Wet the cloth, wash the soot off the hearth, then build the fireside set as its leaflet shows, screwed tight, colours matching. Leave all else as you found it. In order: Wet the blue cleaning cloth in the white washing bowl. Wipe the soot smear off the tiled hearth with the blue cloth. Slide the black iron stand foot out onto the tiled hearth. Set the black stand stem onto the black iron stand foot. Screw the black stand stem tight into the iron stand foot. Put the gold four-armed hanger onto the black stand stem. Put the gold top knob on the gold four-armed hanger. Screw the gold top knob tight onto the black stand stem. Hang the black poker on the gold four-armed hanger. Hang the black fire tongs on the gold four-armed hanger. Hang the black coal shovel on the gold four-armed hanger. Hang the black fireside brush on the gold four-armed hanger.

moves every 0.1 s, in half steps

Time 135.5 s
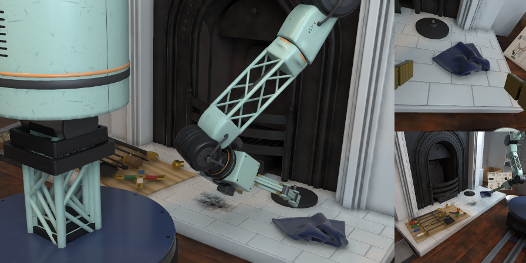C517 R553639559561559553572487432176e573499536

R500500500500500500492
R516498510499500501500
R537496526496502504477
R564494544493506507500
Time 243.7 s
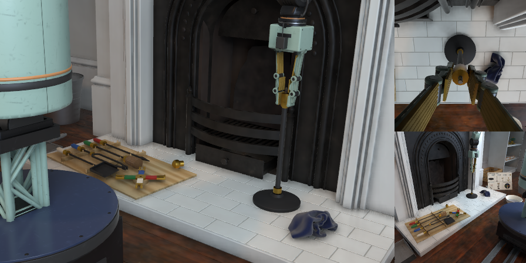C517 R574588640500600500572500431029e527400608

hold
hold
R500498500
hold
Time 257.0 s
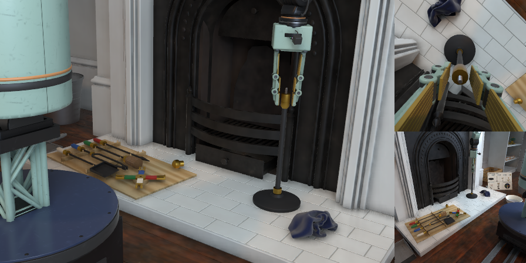C517 R574587640499600500400499500042e527399608

R500500500500420500500
R500502500500420500500
R500500500500420500500
R500500500500420500500
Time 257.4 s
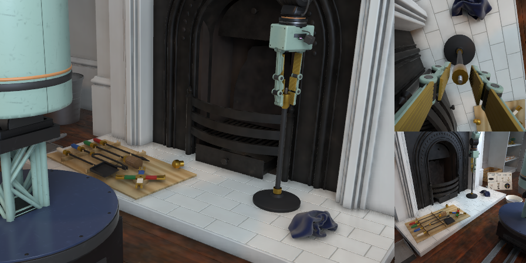C517 R574587640499600500419499442042e527400608

R500500500500420500500
R500500500500420500500
R500500500500418500500
R500500500501420499500
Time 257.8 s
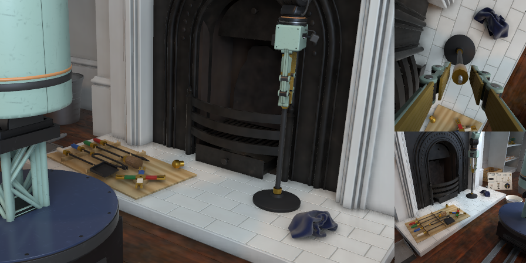C517 R574587640500600499468499405042e527400608

R500502500500420500500
R501500499500420500500
R500500500501420501500
R500500500501432501500
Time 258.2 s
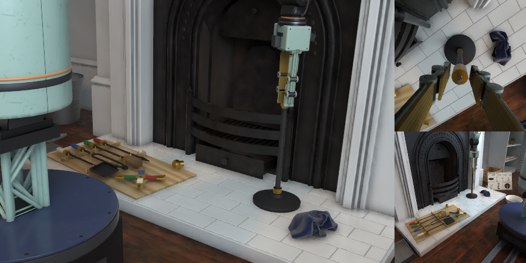C517 R574587640500600500528500404042e527400608

R500500500500464500500
R500500500500490500500
hold
R500500500500502500460
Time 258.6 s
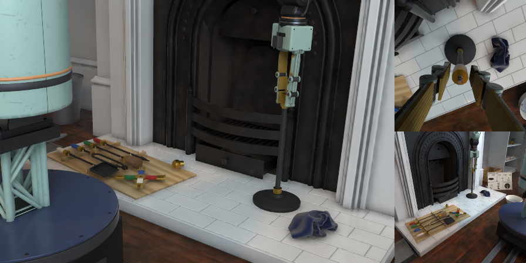C517 R574587640500600500537500407042e527400608

R500500500500502500460
R500500500500500500460
R500500500500500500463
hold
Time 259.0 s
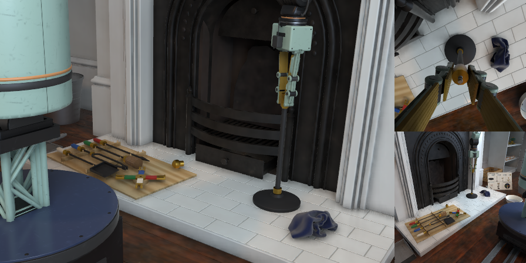C517 R574587640500600500537500407029e527400608

hold
R500500500500512500500
R500500500500544500500
R500500500500572500500
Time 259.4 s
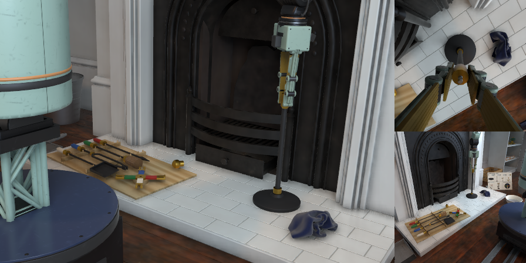C517 R574587640500600500515500401029e527400608

R500500500500582500500
R500500500500582500500
R500500500500580500500
R500500500500580500500
